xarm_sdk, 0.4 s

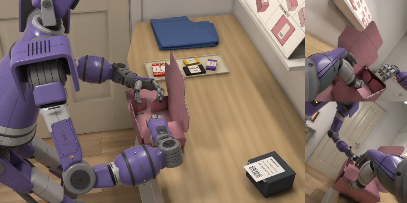R 388 -129 849, -2 60 -80, -3 80 60, 56, tips 15 11 125, 21 83 125, 4 82 125, -13 83 121. L 416 90 838, -5 -98 -18, -96 10 -28, 58, tips 16 -11 124, 22 -85 125, 4 -84 126, -13 -85 122. Base. Camera 143 -1427 2023, 15 78 -61, 98 -18 0
right.set_servo_cartesian([388.2, -129.2, 849.5, 143.3, 0.2, -177.9])
right.set_gripper_position(499)
right.move_thumb(14.6, 11.1, 124.5)
right.move_index(21.0, 82.6, 125.5)
right.move_middle(4.0, 82.4, 125.0)
right.move_ring(-12.7, 82.7, 121.4)
left.set_servo_cartesian([416.1, 89.7, 838.4, -123.7, -70.7, -150.8])
left.set_gripper_position(517)
left.move_thumb(15.7, -10.7, 124.0)
left.move_index(21.5, -84.7, 125.3)
left.move_middle(3.6, -83.6, 125.6)
left.move_ring(-12.9, -84.6, 121.7)
base.move(0.0, 0.0, 0.0)

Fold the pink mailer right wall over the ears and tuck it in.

right.set_servo_cartesian([388.0, -97.9, 854.0, 150.2, -0.2, -177.8])
right.move_thumb(15.6, 11.1, 124.5)
right.move_index(21.0, 82.5, 125.5)
right.move_ring(-12.7, 82.9, 121.4)
left.set_servo_cartesian([414.5, 88.6, 829.5, -122.5, -71.1, -151.8])
left.set_gripper_position(567)
left.move_thumb(5.8, -4.7, 122.6)
left.move_index(21.5, -85.3, 125.3)
left.move_middle(3.6, -83.8, 125.6)
left.move_ring(-13.9, -84.6, 121.7)
base.move(0.1, 0.0, 0.0)
